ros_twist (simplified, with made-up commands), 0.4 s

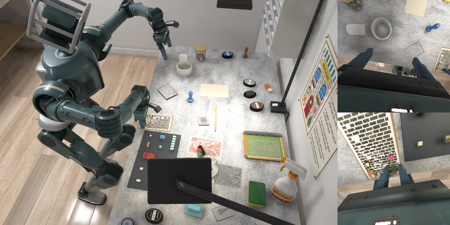R 358 -65 14, -1 0 -100, 4 -100 0, 26. L 414 312 183, 27 0 -96, 0 -100 0, 110. Base. Camera 663 -948 1086, -13 67 -73, 98 18 -2

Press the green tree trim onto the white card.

right_twist: {linear: {x: -0.001, y: 0.000, z: 0.014}, angular: {x: 0.00, y: 0.00, z: 0.00}}
right_gripper: {position: 0.026}
left_twist: {linear: {x: 0.000, y: 0.000, z: 0.000}, angular: {x: 0.00, y: 0.00, z: 0.00}}
left_gripper: {position: 0.110}
cmd_vel: {linear: {x: 0.000, y: 0.000}, angular: {z: 0.000}}
